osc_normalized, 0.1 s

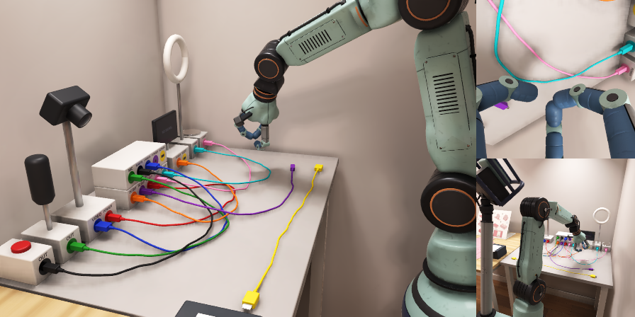R 459 -193 107, 31 -37 -87, 56 -67 49, 12, tips 0 -29 132, 6 2 134, -7 2 134. Base. Camera 149 843 446, 30 -89 -35, -95 -32 -2

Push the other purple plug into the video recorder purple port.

[-0.070, -0.049, -0.022, -0.009, -0.006, -0.090, 0.90, 0.000, -0.007, 0.001, -0.016, -0.010, -0.015, 0.016, -0.008, -0.015, 0.000, 0.000, 0.000]
